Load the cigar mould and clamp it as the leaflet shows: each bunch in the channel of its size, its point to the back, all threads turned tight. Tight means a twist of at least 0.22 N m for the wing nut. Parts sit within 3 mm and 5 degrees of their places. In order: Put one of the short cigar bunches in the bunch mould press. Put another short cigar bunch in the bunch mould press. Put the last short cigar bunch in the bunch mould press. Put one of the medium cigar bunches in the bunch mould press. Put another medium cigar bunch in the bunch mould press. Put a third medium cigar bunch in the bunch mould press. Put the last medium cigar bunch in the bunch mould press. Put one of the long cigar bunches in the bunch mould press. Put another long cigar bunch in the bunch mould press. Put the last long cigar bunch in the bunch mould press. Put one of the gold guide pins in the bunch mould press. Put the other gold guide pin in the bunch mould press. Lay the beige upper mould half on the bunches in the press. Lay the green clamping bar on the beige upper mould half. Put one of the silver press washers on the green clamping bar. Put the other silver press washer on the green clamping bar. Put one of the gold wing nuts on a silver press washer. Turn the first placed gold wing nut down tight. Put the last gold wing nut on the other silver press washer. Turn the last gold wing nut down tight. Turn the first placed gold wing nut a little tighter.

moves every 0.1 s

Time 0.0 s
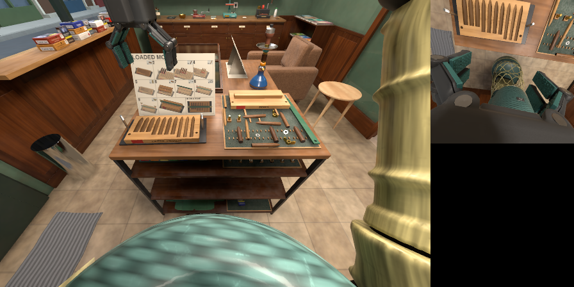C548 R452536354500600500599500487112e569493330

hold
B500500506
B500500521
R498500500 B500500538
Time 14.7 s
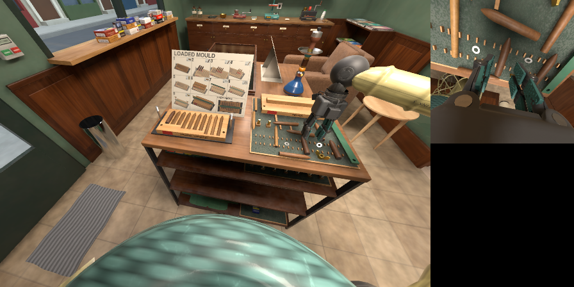C548 R593602357496599486598501480042e671553273

R500500500500500499500
hold
hold
hold
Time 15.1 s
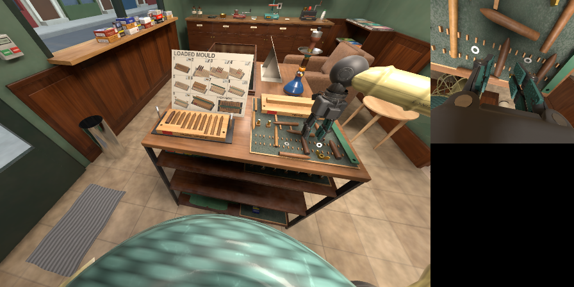C548 R593602357497599486598500480042e671552273

hold
hold
hold
R499499500
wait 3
R498507499500500500488
R497515497
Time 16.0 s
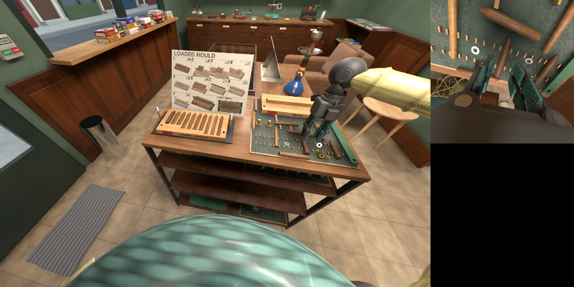C548 R593603357497599486598500480039e671553273

R497522496
R498525496
R498521496
R498513497
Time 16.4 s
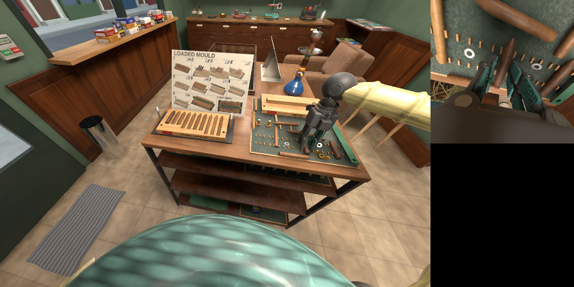C548 R592613355497599486598500480030e672555272

hold
hold
R500499500500500500487
hold
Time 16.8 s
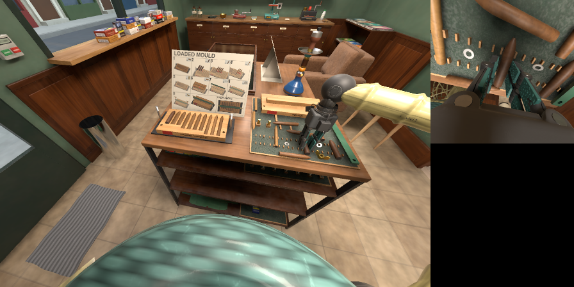C548 R592614355497599486598500480020e672556272

hold
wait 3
R499496500
R497491500
R490481499e497496506
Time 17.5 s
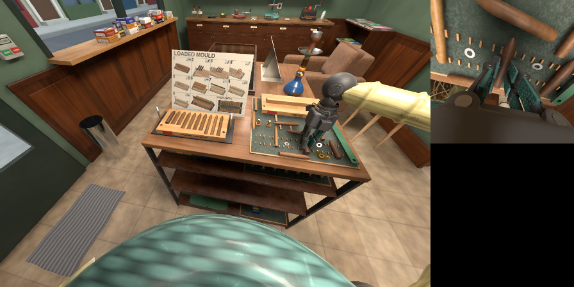C548 R592612355497599486598500480020e672555272

R480474498
R465478496
R451486496
R440494497
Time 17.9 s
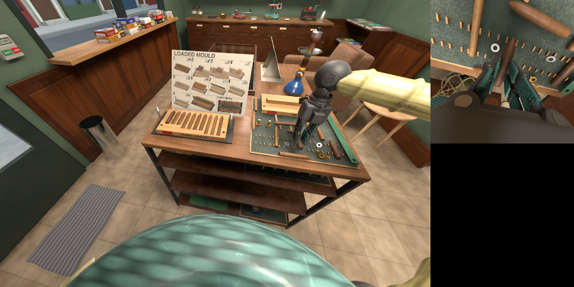C548 R577604354497599486598500480020e667550281

R435498498500499500500e474484545
R432499500e469487550
R431500503
R432501506
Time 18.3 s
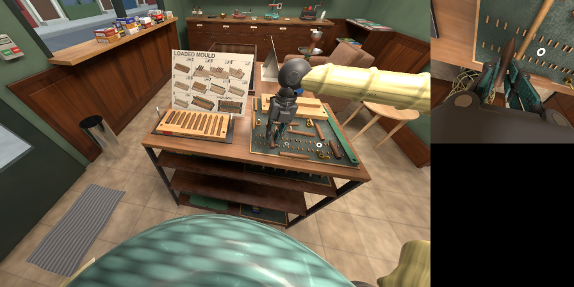C548 R549603354499599486598499481020e654542303

R432501508
R433500511e452491549
R433500514
R433501517
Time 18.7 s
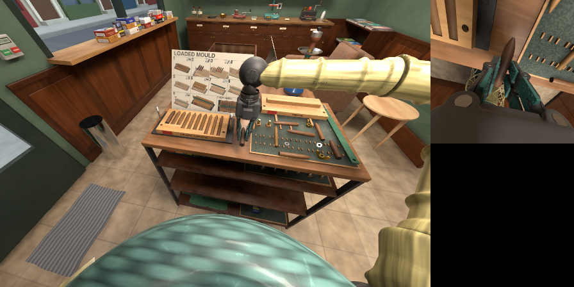C548 R520603358499599486598498481020e632537324

R434500520501499501500
R436500523
R437500525
R439501528
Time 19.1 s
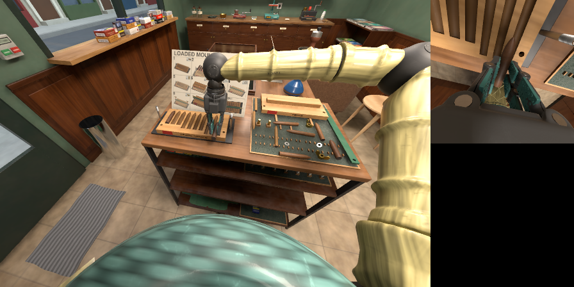C548 R495603367499599486598498482020e606534341

R439501531
R441501534
R442500535
R445500537
